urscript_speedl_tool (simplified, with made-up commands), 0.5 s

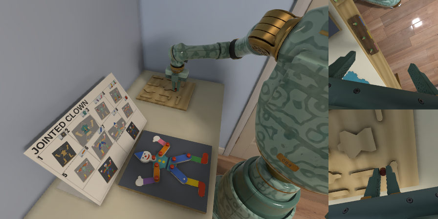R 69 533 727, 2 100 7, 94 1 -33, 13. L 215 425 4, 0 100 0, 53 0 -85, 110. Base. Camera 603, 1 69 72, 100 -1 0

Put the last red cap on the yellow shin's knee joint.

right: speedl(in_tool([-0.221, 0.079, -0.015, 0.00, 0.00, 0.00]), a=5)
right: rq_move(255)
left: speedl(in_tool([0.000, 0.000, 0.000, 0.00, 0.00, 0.00]), a=5)
left: rq_move(0)
set_base([0.000, 0.000, 0.000])
